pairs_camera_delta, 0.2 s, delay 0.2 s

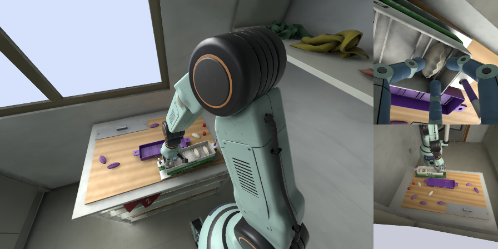R -90 188 681, -15 68 71, -94 13 -32, 36, tips 0 -26 146, 22 13 146, -23 13 146. Base. Camera 1552, 0 -65 -76

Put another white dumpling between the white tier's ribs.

position x=+1 y=-16 z=-18 rotation rx=-0.1 ry=+0.0 rz=-0.1 thumb thumb_x=+0 thumb_y=+1 thumb_z=+0 index index_x=+0 index_y=+0 index_z=+0 middle middle_x=+0 middle_y=+0 middle_z=+1 | base forward=+0 left=+0 turn_left=+0.0
